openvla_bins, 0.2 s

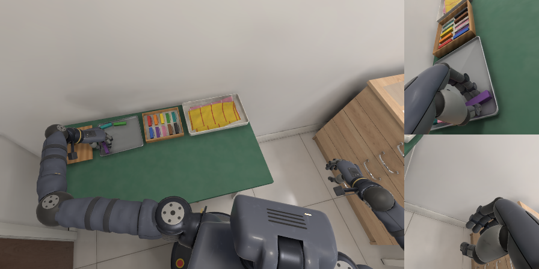R 524 158 859, -2 32 95, 6 -95 32, 25, tips 15 27 125, 21 67 125, 4 67 125, -12 67 121, -28 69 109. L -451 57 977, -4 48 88, -86 43 -27, 9, tips 15 -34 124, 24 -59 125, 6 -59 125, -10 -40 60, -21 -40 54. Base. Camera 924, 3 -47 -88

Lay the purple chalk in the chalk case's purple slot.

128 128 128 128 128 128 66 128 128 128 128 128 128 128 128 128 128 128 128 128 128 128 128 128 127 128 128 128 0 128 128 128 128 128 128 128 128 128 128 127 127 128 127 127 128 128 128
